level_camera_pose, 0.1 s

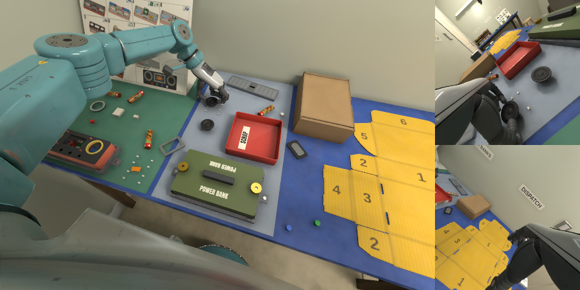R 500 157 2, 0 100 0, 31 0 95, 96, tips 15 -12 123, 21 106 124, 4 106 125. L -19 455 478, 0 100 -3, -95 1 30, 23, tips 16 -20 107, 17 -72 108, 6 -44 69. Base. Head 18 57. Camera 470, 0 84 55, 100 0 0
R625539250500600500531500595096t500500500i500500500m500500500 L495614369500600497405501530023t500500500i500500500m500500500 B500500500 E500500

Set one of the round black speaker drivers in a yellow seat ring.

L495614369500600497405501530008t500491497i501510496m500500497
